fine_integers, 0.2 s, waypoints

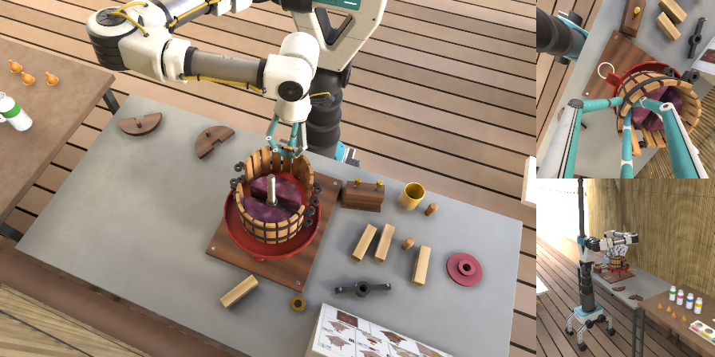R 338 -21 251, 14 -1 -99, 99 -4 14, 3, tips 0 -12 197, 3 5 198, -3 5 197. Base. Camera 855 126 1091, -45 -18 -88, -33 94 -2
33825,-2125,25093,21905,21080,1423,333,0,-1185,19722,318,497,19810,-348,542,19727,0,0,0

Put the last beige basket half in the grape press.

33719,-2142,24046,21899,21078,1482,5713,0,2114,18222,-3598,-2189,17049,3507,-2053,17129,7,-11,1
